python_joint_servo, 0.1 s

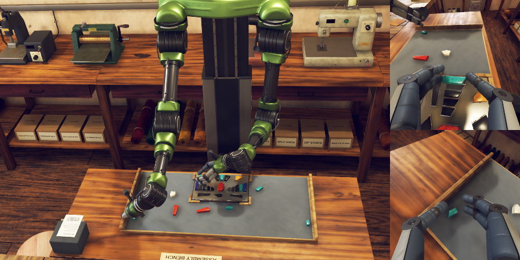R joints 2 44 39 -47 -85 -152, 619 -370 937, -60 -37 -71, -68 69 22, 28, tips 0 -23 146, 12 22 147, -12 22 146. L joints -19 5 94 59 -113 14, 432 -101 949, 11 -81 -57, -99 -3 -15, 42, tips 0 30 145, 12 -28 146, -12 -31 147. Torso joints 694. Base. Camera 1913 122 2356, -78 -12 -61, -10 99 -7
right.servo_j([0.028, 0.768, 0.679, -0.821, -1.486, -2.648])
right.gripper.move(0.028)
right.move_thumb(0.000, -0.023, 0.146)
right.move_index(0.012, 0.022, 0.147)
right.move_middle(-0.012, 0.022, 0.146)
left.servo_j([-0.337, 0.096, 1.649, 1.027, -1.976, 0.247])
left.gripper.move(0.042)
left.move_thumb(0.000, 0.030, 0.145)
left.move_index(0.012, -0.028, 0.146)
left.move_middle(-0.012, -0.031, 0.147)
torso.move(0.694)
base.move(0.000, 0.000, 0.000)

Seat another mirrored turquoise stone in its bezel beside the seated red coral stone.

right.servo_j([0.027, 0.759, 0.711, -0.820, -1.504, -2.664])
right.move_thumb(0.000, -0.023, 0.145)
right.move_index(0.012, 0.022, 0.146)
right.move_middle(-0.012, 0.023, 0.146)
left.servo_j([-0.338, 0.097, 1.663, 1.032, -1.983, 0.261])
left.gripper.move(0.027)
left.move_thumb(0.000, 0.027, 0.145)
left.move_middle(-0.012, -0.026, 0.146)
torso.move(0.669)
